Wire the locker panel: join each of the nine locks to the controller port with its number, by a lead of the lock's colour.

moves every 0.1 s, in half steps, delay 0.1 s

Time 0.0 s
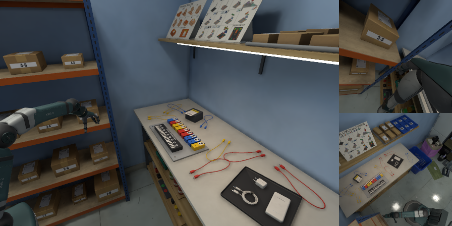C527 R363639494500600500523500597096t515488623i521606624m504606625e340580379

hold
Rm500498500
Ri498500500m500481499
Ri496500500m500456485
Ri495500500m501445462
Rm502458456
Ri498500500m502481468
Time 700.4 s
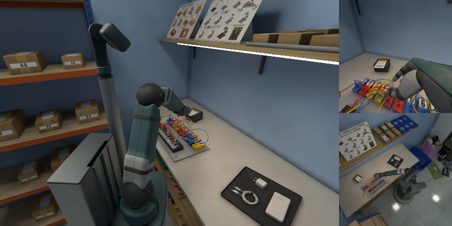C527 R516630511470574560588498547012t515528624i515566625m506543574e481551395

R504576529498498499500
R504576511
R503568504500500500500
R502552501
R501534498
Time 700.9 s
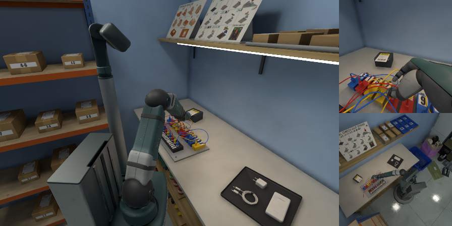C527 R517647523468576556587500550012t515528624i515566625m506543574e486561409

R501516498
hold
hold
hold
R501508498
R501518498
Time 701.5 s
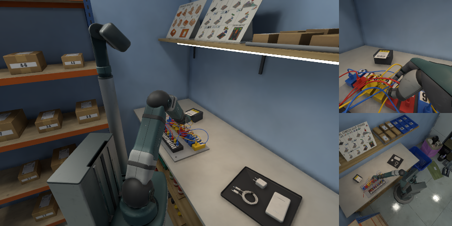C527 R517654523468576556587500550012t515528624i515566625m506543574e486563411

R501526498
R499532497
R499534497
R499532497m500501500
R501528498
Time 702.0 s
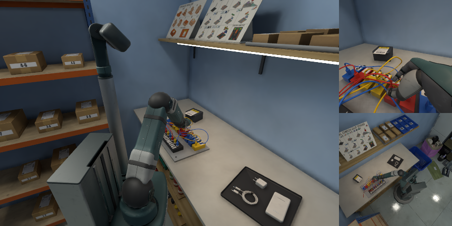C527 R517661523468577556587500550012t515528624i515566625m506543574e487565413

R501522498
R501514498
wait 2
Rm500499501
Rt500505500i501495500
R498504499
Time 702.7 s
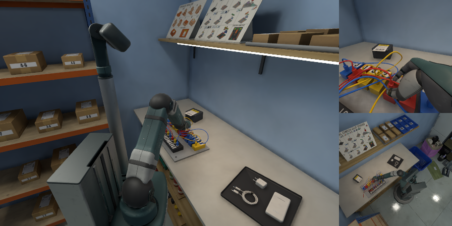C527 R518665523468577555587500550012t515528624i515566625m506544574e488568415

Ri500495500
R498504499t500504500i500495500
Rt500499500i500495500
R499502497i501494500
Rt500501500i500498500
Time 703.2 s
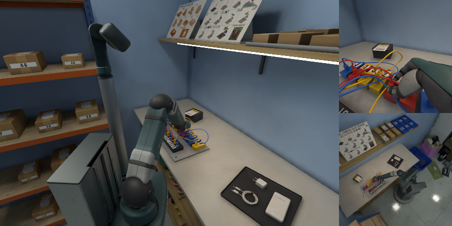C527 R517665523468577555587500550004t515533625i516559626m507544574e488568416

Rt501512497i502489496m500500499
Rt502523493i504480491m500500497
Rt503530488i506472486
Rm500500497
Ri501473486m500500497
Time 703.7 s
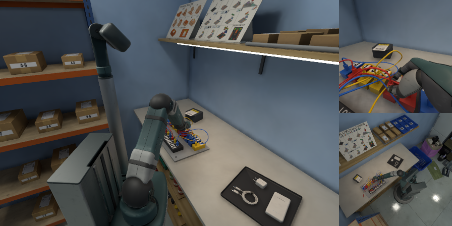C527 R517666522468577555587500550000t516535624i520556626m507544571e488568415

R499504497m500500497
R499508497m500500497
R499510497
R499514497m500500497
R499516497
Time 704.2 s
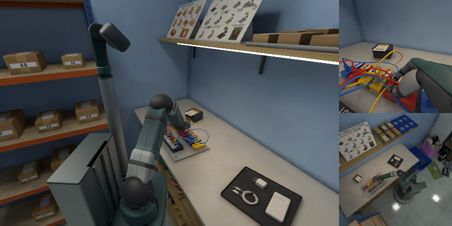C527 R517666523468576556587500550000t514535624i517556625m507545568e488568416

R499518497
R499522497m500500497
R499522497
R497522496
hold
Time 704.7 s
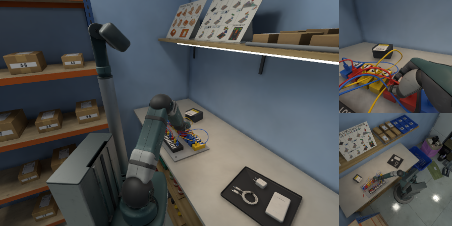C527 R517666523468576557587499550001t515535624i517556625m507545564e488569416

hold
R498514499t503525489i504475488
R498506499t501513495i501488494m500498503
R498504499t500498499i499503499m500496506
R499502497t500492500i499509500m499499505
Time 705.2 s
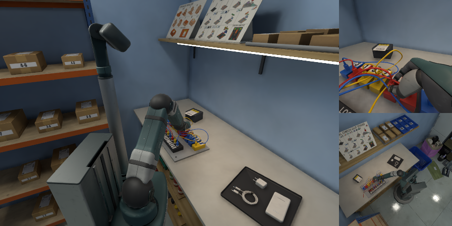C527 R517666523468576556587500550001t515535624i516558625m507544565e488568416

Rt501491501i499509501m499500505
R499498497i499508500m499500505
R498490499t500498500i499502500m500500505
R500478500m500501506
R500458500t500501500i500499500m500501505
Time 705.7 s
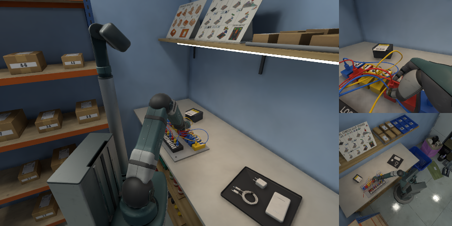C527 R517665522468577555587500550013t515527624i515567625m506543573e488568415

R501438498m500500501
R503422495
R504412491i500499500m500500498
R505414489500502500500
R505424489
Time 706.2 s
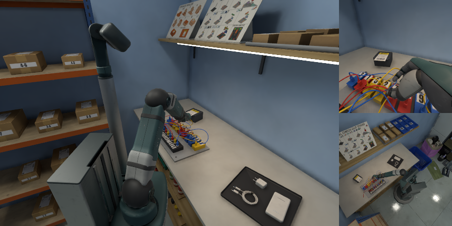C527 R518645521468577556587500549012t515528624i515566625m506544575e485560407

R504446493
R502468496
R501486498
hold
hold
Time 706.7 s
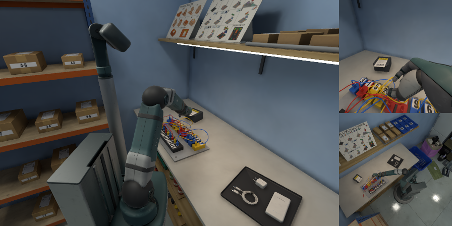C527 R519635519469577556587500548012t515528624i515566625m506544574e484555401

hold
R500488496t500488500i500512500
R502476487500502500500t500485500i500515500
R508460470
R512448453500504500500t500494500
R520452427502508501500
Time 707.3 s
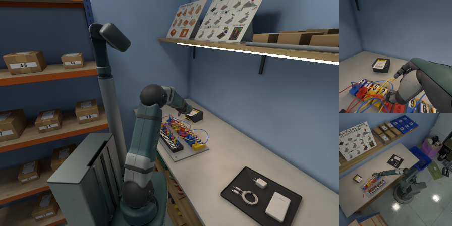C527 R519630516470577556588500548031t515515624i515579625m506544574e483552397

R524466407502510501500
R526484397501512498500
R530498394501512498500
R530506394500514500500
R528508393500516500500
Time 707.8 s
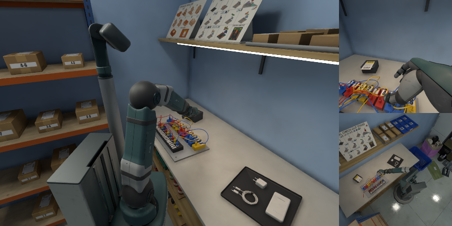C527 R526623489477576561593498537034t515513624i515581625m506544574e478544378

R528510393500516500500
R529512396500516500500
R527512404500516500500
R523512418500514500500
R518508442498510499500
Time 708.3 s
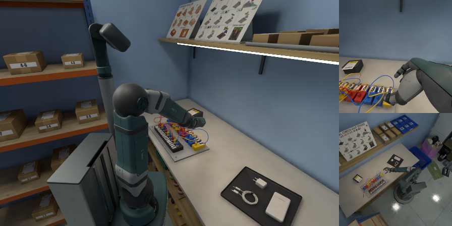C527 R533625463486575565597498523034t515513624i515581625m506544574e470540361

R513506464498506499500
R507504481500504500500
hold
hold
hold
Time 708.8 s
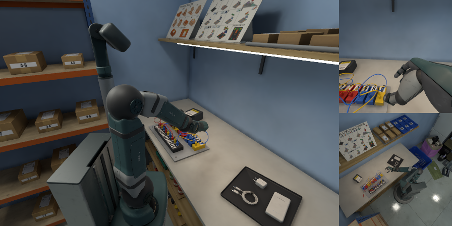C527 R535627456490575565598498518034t515513624i515581625m506544574e468540357

hold
hold
hold
hold
hold
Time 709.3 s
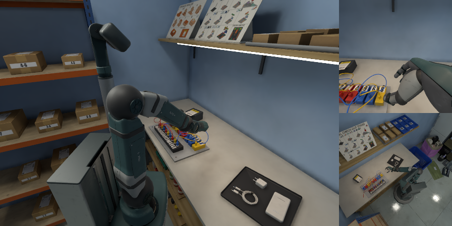C527 R536627456490575565598498518034t515513624i515581625m506544574e468540357

hold
hold
hold
hold
hold
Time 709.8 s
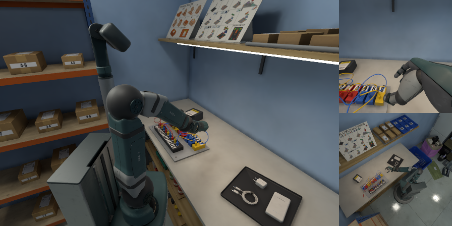C527 R536627456490575565598498518034t515513624i515581625m506544574e468540357

done
